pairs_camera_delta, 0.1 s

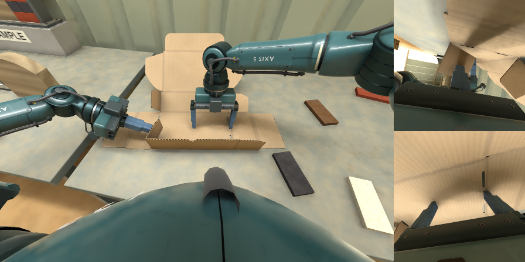R 51 -22 521, 0 75 66, 100 2 -1, 110. L -138 -8 450, 90 31 31, 5 -78 63, 0. Base. Head 6 51. Camera 1257, 0 -63 -78

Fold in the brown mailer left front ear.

R: position x=+0 y=+7 z=+6 rotation rx=-0.5 ry=-0.2 rz=-0.1 grip=+1 | L: position x=+24 y=+13 z=-2 rotation rx=-0.5 ry=+7.1 rz=+2.1 | base forward=+0 left=+0 turn_left=+0.0 | head pan=+0.0 tilt=-0.1
